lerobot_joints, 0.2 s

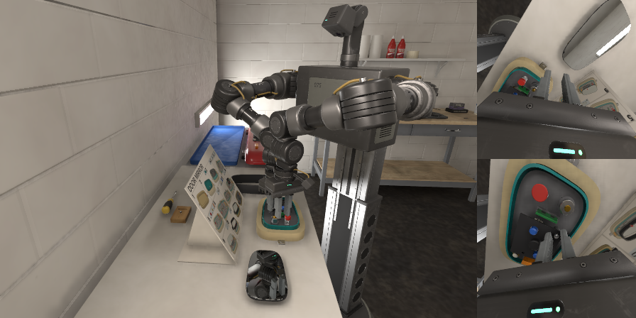R joints 90 -3 -121 114 -62 -12 -69, 357 -32 78, 0 0 -100, 100 4 0, 17. L joints 96 16 -111 113 -71 -2 88, 450 120 159, 1 0 -100, 99 -12 1, 23. Torso joints 889. Base. Camera 987 677 625, -52 -78 -35, -83 55 0
{"right_j1.pos": 89.5, "right_j2.pos": -2.6, "right_j3.pos": -120.7, "right_j4.pos": 113.8, "right_j5.pos": -61.6, "right_j6.pos": -12.2, "right_j7.pos": -68.6, "right_grip.pos": 15, "left_j1.pos": 96.2, "left_j2.pos": 16.5, "left_j3.pos": -110.5, "left_j4.pos": 112.6, "left_j5.pos": -70.6, "left_j6.pos": -2.0, "left_j7.pos": 87.9, "left_grip.pos": 20, "t1.pos": 889.4, "forward.pos": 0.0, "left.pos": 0.0, "turn_left.pos": 0.0}

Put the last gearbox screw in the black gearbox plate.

{"right_j1.pos": 92.3, "right_j2.pos": -2.1, "right_j3.pos": -118.7, "right_j4.pos": 116.1, "right_j5.pos": -62.7, "right_j6.pos": -10.1, "right_j7.pos": -66.6, "right_grip.pos": 15, "left_j1.pos": 96.2, "left_j2.pos": 16.5, "left_j3.pos": -110.5, "left_j4.pos": 112.7, "left_j5.pos": -70.6, "left_j6.pos": -2.0, "left_j7.pos": 87.9, "left_grip.pos": 20, "t1.pos": 889.5, "forward.pos": -0.1, "left.pos": 0.0, "turn_left.pos": 0.0}
